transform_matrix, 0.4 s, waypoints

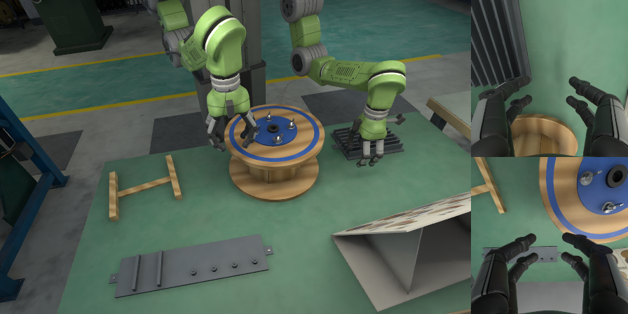R 348 -191 241, 0 0 -100, 29 96 0, 40, tips 18 -28 147, 18 28 147, -18 28 147, -18 -28 146. L 421 197 69, -1 0 -100, 92 -38 -1, 60, tips 18 38 146, 18 -38 146, -18 -38 147, -18 38 147. Base. Camera 824 -364 660, -68 25 -68, 42 90 -9
right matrix: -0.956 0.292 -0.001 0.348 0.292 0.956 -0.003 -0.191 0.000 -0.003 -1.000 0.241; gripper: 0.040; thumb: 0.018 -0.028 0.147; index: 0.018 0.028 0.147; middle: -0.018 0.028 0.147; ring: -0.018 -0.028 0.146
left matrix: 0.382 0.924 -0.012 0.421 0.924 -0.382 -0.004 0.197 -0.008 -0.010 -1.000 0.069; gripper: 0.060; thumb: 0.018 0.038 0.146; index: 0.018 -0.038 0.146; middle: -0.018 -0.038 0.147; ring: -0.018 0.038 0.147
base: 0.000 0.000 0.000

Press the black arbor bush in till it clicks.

done
